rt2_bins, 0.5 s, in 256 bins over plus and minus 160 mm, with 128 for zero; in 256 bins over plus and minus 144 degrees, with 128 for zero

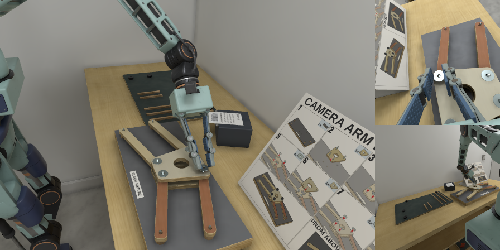R 548 -424 107, 0 -69 -72, -100 1 0, 22. Base. Camera 302 -897 541, 33 78 -53, 93 -36 5

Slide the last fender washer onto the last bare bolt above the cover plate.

0 128 128 120 128 128 128 220 128 128 128
